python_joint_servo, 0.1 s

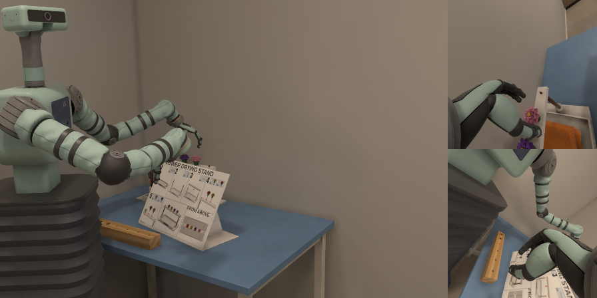R joints 58 31 -57 90 137 -86 -40, 350 26 306, -18 20 -96, -52 81 27, 15, tips 13 20 104, 13 59 105, 6 36 62. L joints 16 49 24 77 72 -90 15, 459 598 293, 2 -1 -100, -98 -18 -1, 58, tips 13 -3 105, 20 -74 106, 6 -74 105. Torso joints 431. Base. Camera 551 -1570 746, 3 98 -21, 100 -3 -2
right.servo_j([1.004, 0.533, -0.996, 1.576, 2.384, -1.494, -0.691])
right.gripper.move(0.015)
right.move_thumb(0.013, 0.020, 0.104)
right.move_index(0.013, 0.059, 0.105)
right.move_middle(0.006, 0.036, 0.062)
left.servo_j([0.284, 0.852, 0.423, 1.338, 1.265, -1.571, 0.261])
left.gripper.move(0.058)
left.move_thumb(0.013, -0.003, 0.105)
left.move_index(0.020, -0.074, 0.106)
left.move_middle(0.006, -0.074, 0.105)
torso.move(0.431)
base.move(0.000, 0.000, 0.000)

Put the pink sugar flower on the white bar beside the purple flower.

right.servo_j([1.005, 0.533, -0.995, 1.575, 2.384, -1.495, -0.691])
right.move_thumb(0.013, 0.020, 0.105)
right.move_middle(0.006, 0.037, 0.062)
left.servo_j([0.188, 0.849, 0.461, 1.587, 1.345, -1.727, 0.462])
left.move_thumb(0.013, -0.004, 0.105)
